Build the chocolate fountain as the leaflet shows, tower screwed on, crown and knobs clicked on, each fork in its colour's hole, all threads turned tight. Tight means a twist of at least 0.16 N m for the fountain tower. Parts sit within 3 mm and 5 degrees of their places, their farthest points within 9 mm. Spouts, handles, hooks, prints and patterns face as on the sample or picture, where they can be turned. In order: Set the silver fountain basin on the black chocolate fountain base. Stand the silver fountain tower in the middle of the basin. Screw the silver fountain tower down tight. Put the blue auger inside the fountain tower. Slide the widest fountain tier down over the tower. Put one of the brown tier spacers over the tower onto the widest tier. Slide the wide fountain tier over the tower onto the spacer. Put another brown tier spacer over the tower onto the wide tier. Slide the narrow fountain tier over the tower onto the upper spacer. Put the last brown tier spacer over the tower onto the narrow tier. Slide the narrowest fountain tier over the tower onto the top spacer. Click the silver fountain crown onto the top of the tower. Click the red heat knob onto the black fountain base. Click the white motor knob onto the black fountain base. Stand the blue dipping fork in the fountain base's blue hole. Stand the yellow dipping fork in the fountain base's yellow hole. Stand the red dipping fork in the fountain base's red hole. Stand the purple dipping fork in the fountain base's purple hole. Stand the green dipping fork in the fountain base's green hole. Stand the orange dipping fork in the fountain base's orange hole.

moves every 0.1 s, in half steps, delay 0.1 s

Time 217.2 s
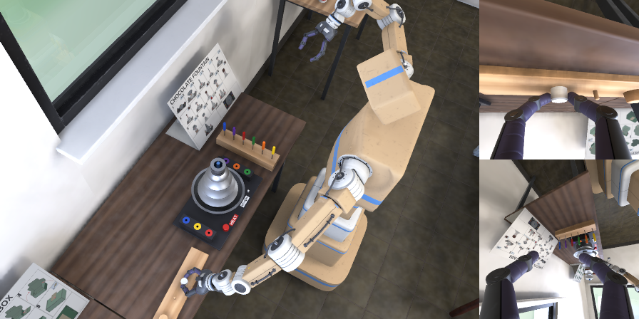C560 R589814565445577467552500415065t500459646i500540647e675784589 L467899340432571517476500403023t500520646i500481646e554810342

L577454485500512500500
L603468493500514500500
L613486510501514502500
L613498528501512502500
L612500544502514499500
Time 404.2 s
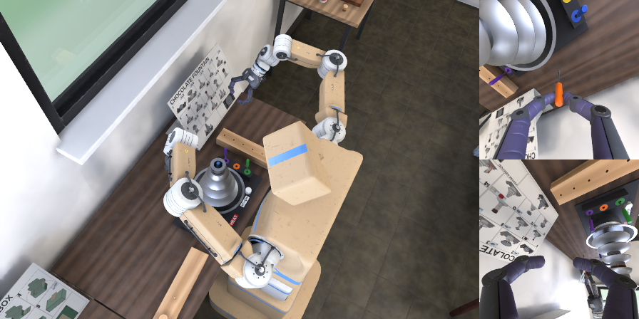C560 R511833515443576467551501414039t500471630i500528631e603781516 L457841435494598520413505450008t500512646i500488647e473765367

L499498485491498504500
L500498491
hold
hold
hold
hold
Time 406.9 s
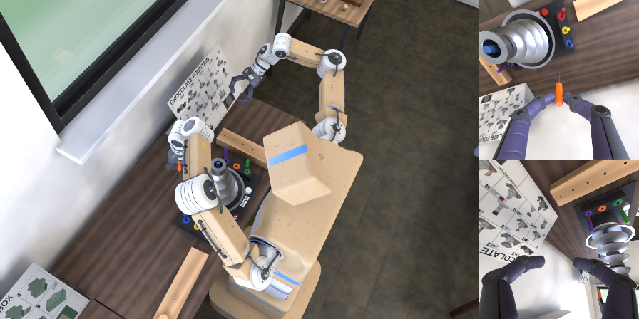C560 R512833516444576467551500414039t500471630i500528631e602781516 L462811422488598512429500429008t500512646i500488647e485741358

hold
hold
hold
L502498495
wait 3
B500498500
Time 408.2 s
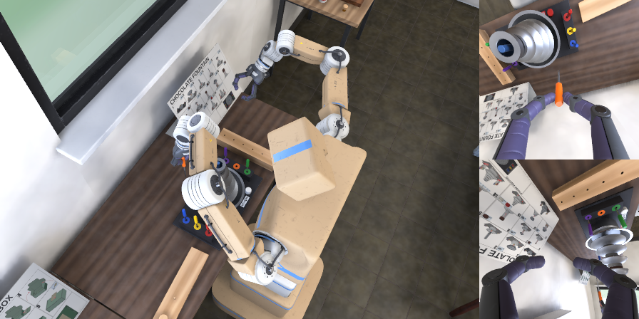C560 R517832521444576467551500414039t500471630i500528631e606781520 L467810427488598512430500429008t500512646i500488647e490740363

B490453500
B489448500
B489445500
B488442500
B488442500
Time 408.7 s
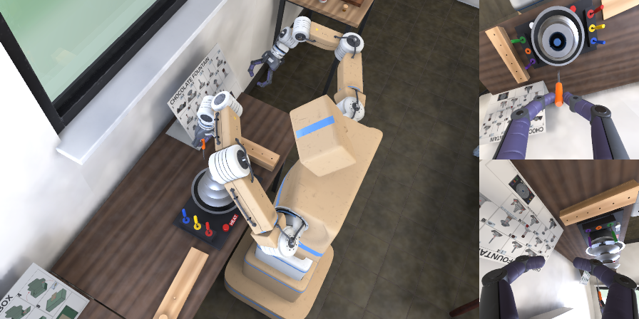C560 R534833542444576467551500414039t500471630i500528631e622781539 L484810447488599512430500429008t500512646i500488647e506740382

B488442500
B489445501
B490449501
B491454500
B492461500
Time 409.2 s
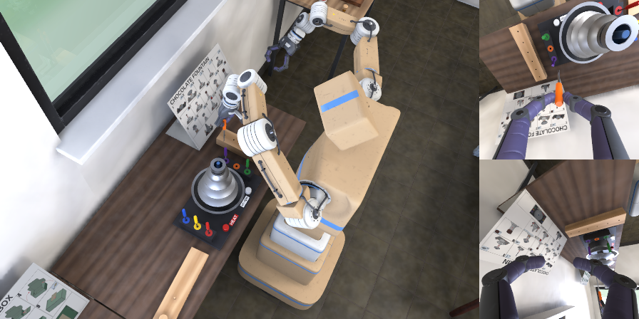C560 R553833563444576466551500414039t500471630i500528631e641781562 L503810469488599512430500428008t500512646i500488647e525740404

B493467500
B495477500
B497486500
hold
hold
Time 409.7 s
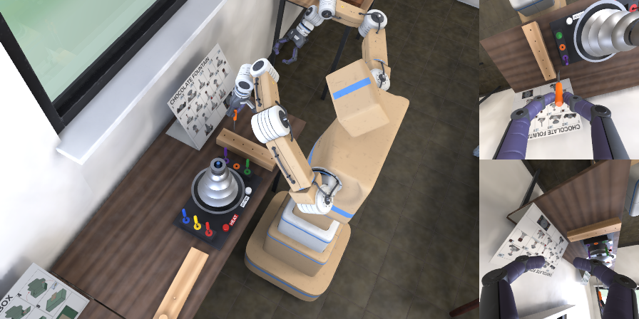C560 R561833573444576466551500414039t500471630i500528631e651780573 L512810479488599512430500428008t500512646i500488647e535740415

hold
hold
hold
hold
hold
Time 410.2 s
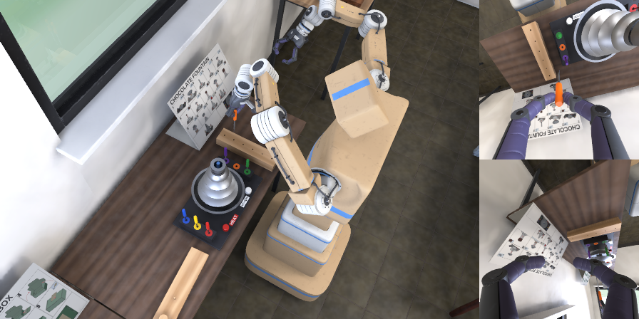C560 R561833573444576466551500414039t500471630i500528631e651781573 L512810479488599512430500428008t500512646i500488647e535740415

hold
L504520489500496500500
L506544486500492500500
L508574479500488500500
L510592475500486500500
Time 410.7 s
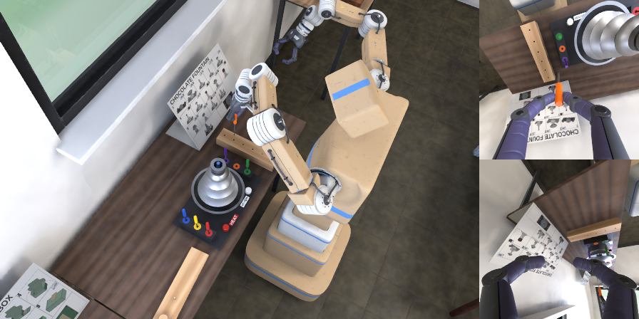C560 R561833573444576466551500414039t500471630i500528631e651781573 L512816477487599512433500426008t500512646i500488647e532742414

L513602472500484500500
L512604470500484500500
L513604472502484499500e463552502
L511602472502484499500
L511592472501484502500
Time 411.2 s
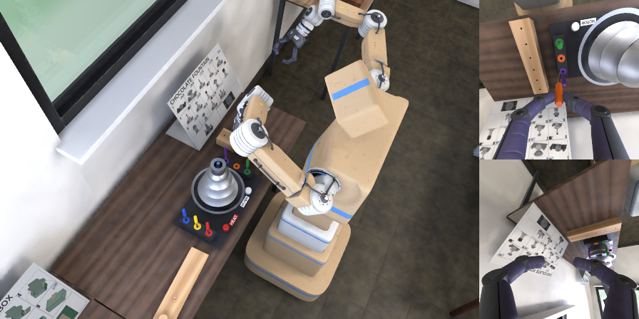C560 R561833573444576466551500414039t500471630i500528631e651781573 L515843471486599510444500417008t500512646i500488647e521754413

L509576478501488502500
L506550486500492500500
L504530489
L503512492500498500500
hold
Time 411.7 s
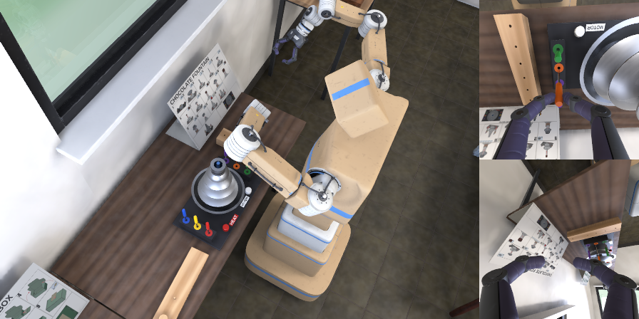C560 R561833573444576466551500414039t500471630i500528631e651781573 L516859467485599508451500413008t500512646i500488647e516764414

hold
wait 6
L500498500
hold
hold
hold
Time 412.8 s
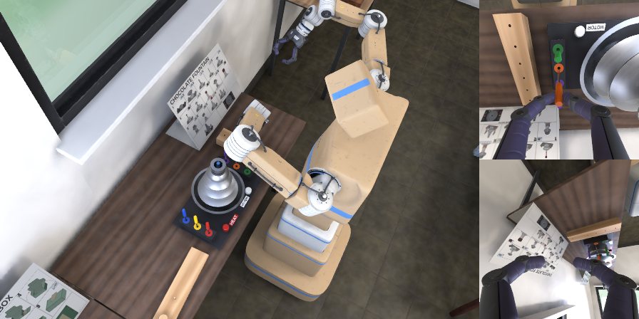C560 R561833573444576466551500414039t500471630i500528631e651781573 L516859467485598508451500413008t500512646i500488647e516765415

L501500497501500497500
L499504498500500496500
L498504496498500496500
L501502497
L503504496
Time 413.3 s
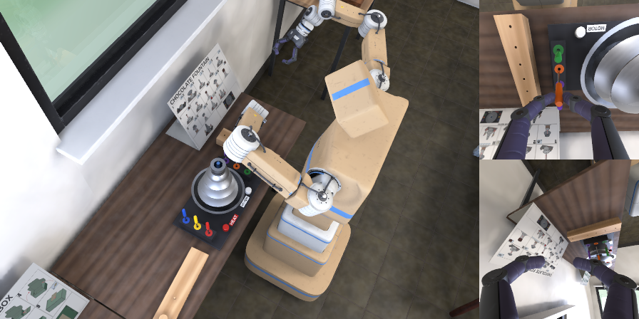C560 R561833573444576466551500414039t500471630i500528631e651781573 L515860467487599508451500413008t500512646i500488647e515766415

L503508496
hold
hold
L501498497
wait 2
L500504496
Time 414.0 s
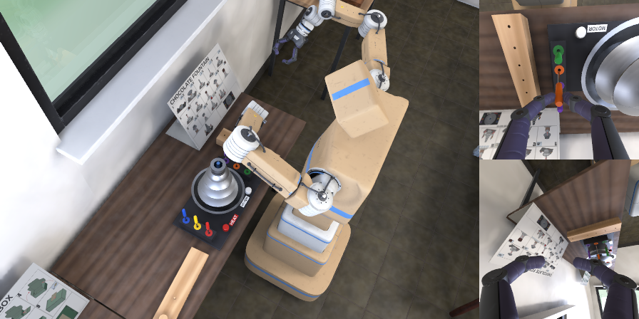C560 R561833573444576466551500414039t500471630i500528631e651781573 L516861468487599508451500413008t500512646i500488647e515767415

L500512496
L500520496
L501526497501500502500
L501530497
L501528497
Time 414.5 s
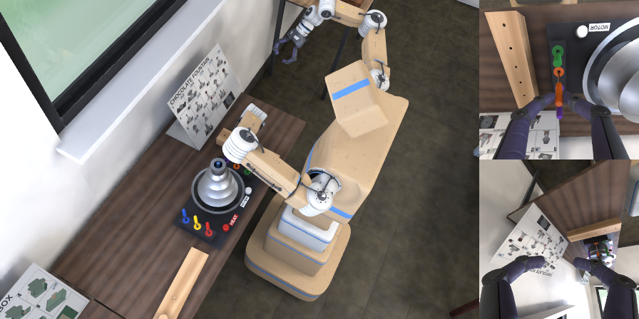C560 R561833573444576466551500414039t500471630i500528631e651781573 L516866467487599507451500413008t500512646i500488647e515770416

L501522497
L501514497e504506509
L501508497
L503504496
hold
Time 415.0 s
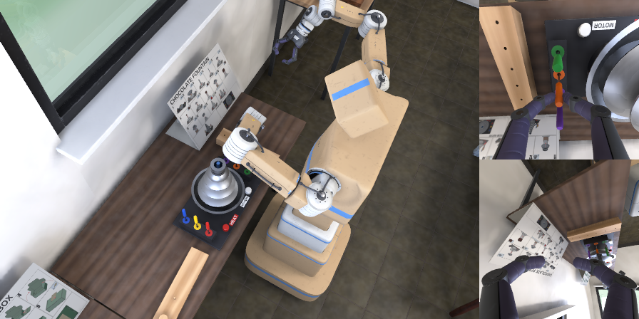C560 R561833573444576466551500414039t500471630i500528631e651781573 L515871467486599508451500413008t500512646i500488647e515773417

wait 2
Lt500502500i500496500
Lt500502499i500497499
Li500497499
Lt500503500i500497500
Lt500502501i500499501
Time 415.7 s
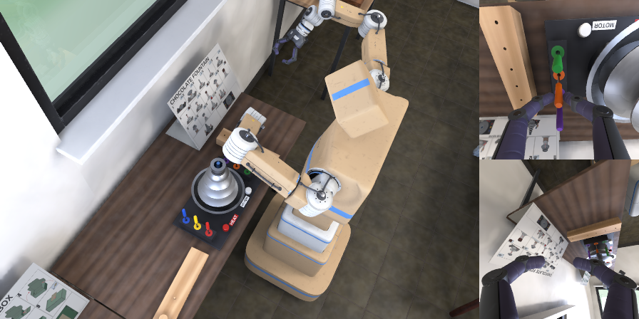C560 R561833573444576466551500414039t500471630i500528631e651781573 L515872467486599508451500413013t500514645i500485646e515773418

hold
hold
hold
Lt500501500
hold
hold
Lt500504500i500496500
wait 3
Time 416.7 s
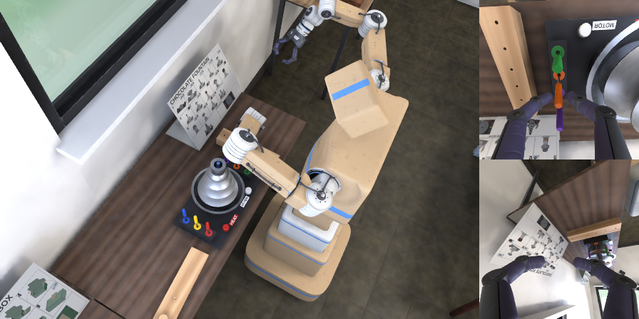C560 R561833573444576466551500414039t500471630i500528631e651781573 L516872467486599508451500413022t500520646i500482647e515773417

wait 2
Lt500495500i500506500
hold
Lt500495500i500506500
Lt500495500i500506499
Lt500495500i500506499
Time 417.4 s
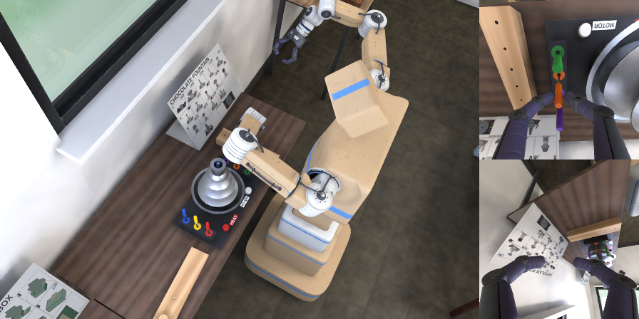C560 R561833573444576466551500414039t500471630i500528631e651781573 L516872467486599508451500413014t500516646i500485647e515773417

Lt500495500i500506500
Lt500497499i500505498
Li500506497
hold
Lt500497498
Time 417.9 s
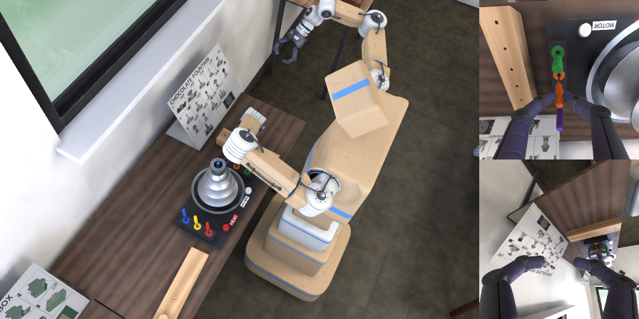C560 R561833573444576466551500414039t500471630i500528631e651781573 L516872467486599508451500413009t500514647i500488647e515773417

Li500505498
hold
hold
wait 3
L502492495503500501500
L503486492505500502500
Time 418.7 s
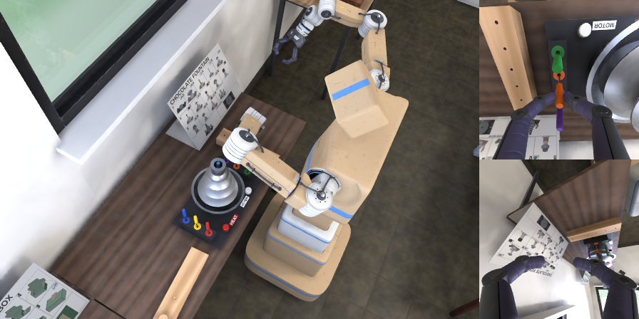C560 R561833573444576466551500414039t500471630i500528631e651781573 L516872467486599508451500413009t500514646i500488647e515773417

L503486492
L502490495
hold
hold
hold
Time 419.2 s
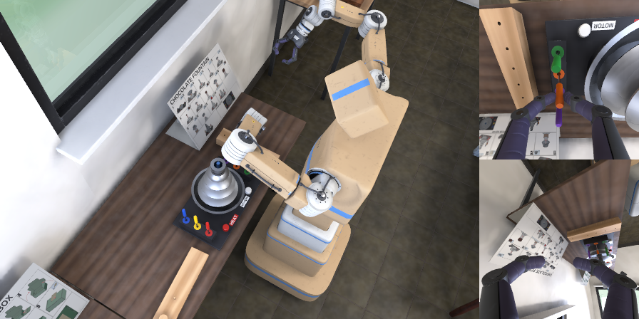C560 R561833573444576466551500414039t500471630i500528631e651781573 L516870467486598510451502413009t500514646i500488647e514772416

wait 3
L501500497
L502502499499500503500
L502502499
L502504499
L502506499498500501500
L501506497
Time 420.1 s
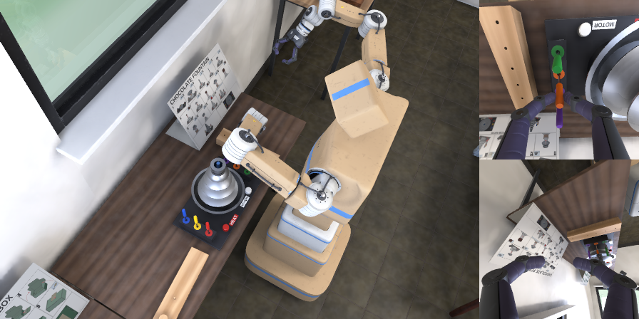C560 R561833573444576466551500414039t500471630i500528631e651781573 L516871467484598509451501413009t500514646i500488647e515772417

L501504497
hold
L501500497
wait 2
Lt500502500i500498500
Li500497500
hold
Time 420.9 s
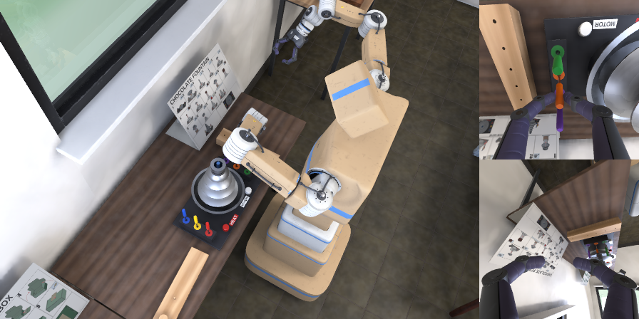C560 R561833573444576466551500414039t500471630i500528631e651781573 L516872467484598508451500413010t500514646i500488646e515773418

Lt500502500
Lt500502500
Lt500502500
hold
Lt500501500
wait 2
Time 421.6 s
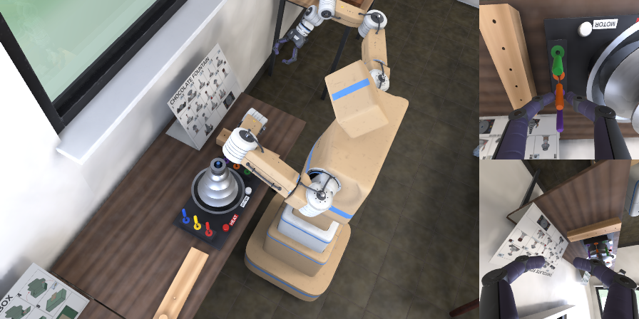C560 R561833573444576466551500414039t500471630i500528631e651781573 L516872467484598508451500413016t500518646i500486647e515773418

Lt500502500i500494500
hold
hold
Li500498500
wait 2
L503484496t500508500i500493500
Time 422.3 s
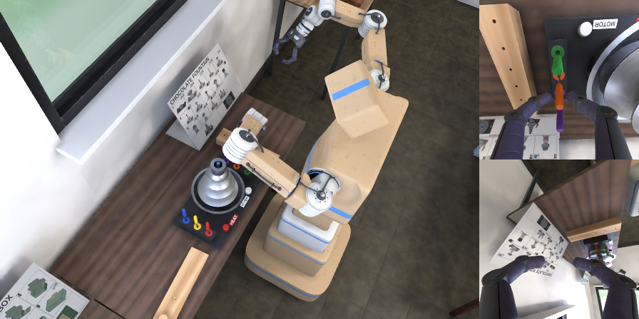C560 R561833573444576466551500414039t500471630i500528631e651781573 L516872467484598508451500413024t500520646i500480647e515773418

L504466494
L503440492504506503500i500494500
L500420487507514505500
L491410477512522506500
L481408469514530506500e491440420
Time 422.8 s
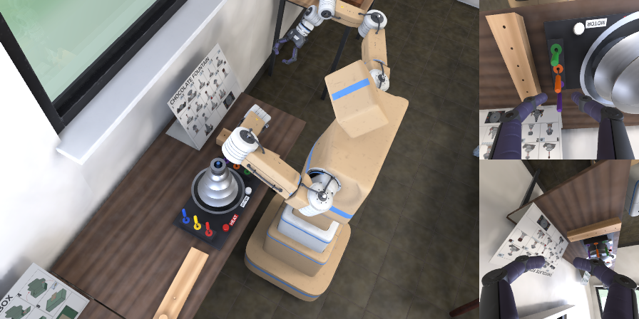C560 R561833573444576466551500414039t500471630i500528631e651781573 L516859466482598513445501416038t500528646i500473647e515766413

L474410464515534508500
L470410461513534509500
L467410458513534509500
L465412455515534508500
L461416452515534508500
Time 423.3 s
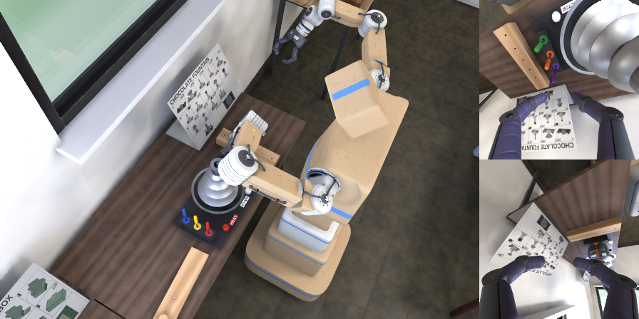C560 R561833573444576466551500414039t500471630i500528631e651781573 L508836457482593531423506437039t500528646i500473647e512753388

L458422449513532509500e511496393
L454428445514532511500e517504397
L449432440516534510500
L448436438515534508500
L448436438513534509500
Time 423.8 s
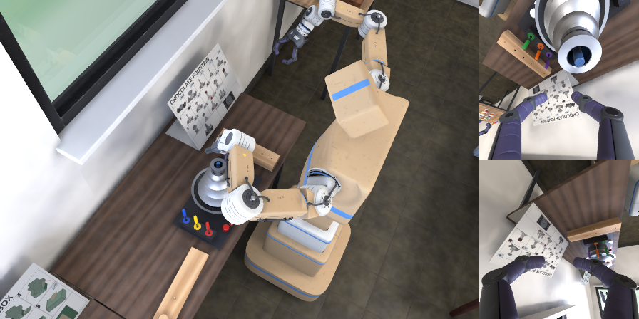C560 R561833573444576466551500414039t500471630i500528631e651781573 L496817444487586549407507464039t500528646i500473647e515753358

L448436438514534511500
L449438440514532511500
L454444446513528509500
L460450455511524508500
L474466468507518505500
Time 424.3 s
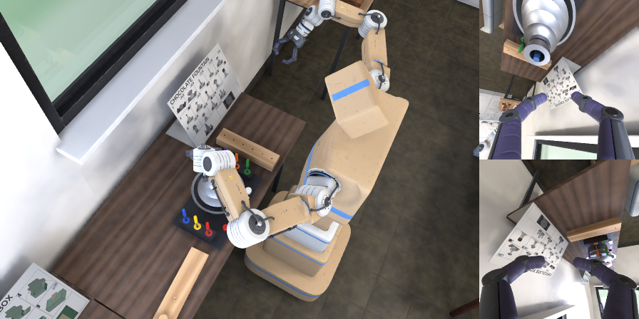C560 R561833573444576466551500414039t500471630i500528631e651781573 L483801430496578562400502491039t500528646i500473647e520758343

L485478483504512503500
L496490491
hold
hold
hold
L502498499501500502500
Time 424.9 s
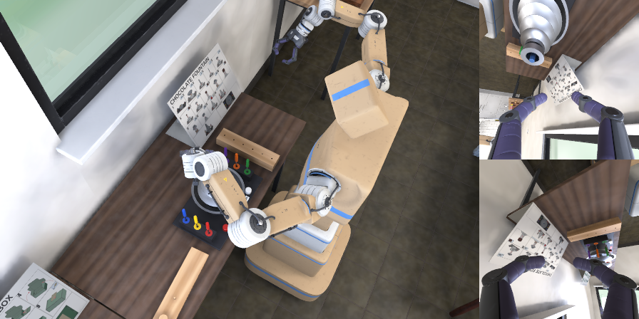C560 R561833573444576467551500414039t500471630i500528631e651781573 L480798426499577564400500499039t500528646i500473647e520758343

hold
hold
hold
hold
hold
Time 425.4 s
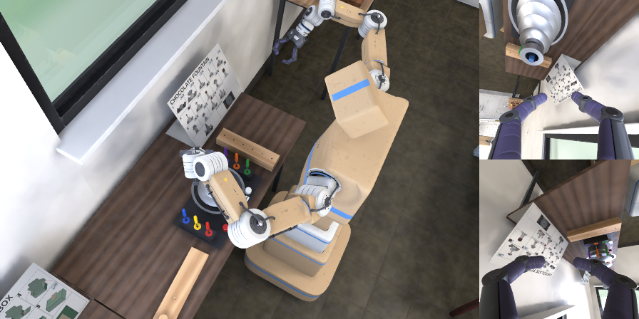C560 R561833573444576467551500414039t500471630i500528631e651781573 L480798426499576565400500499039t500528646i500473647e520758342

hold
hold
hold
hold
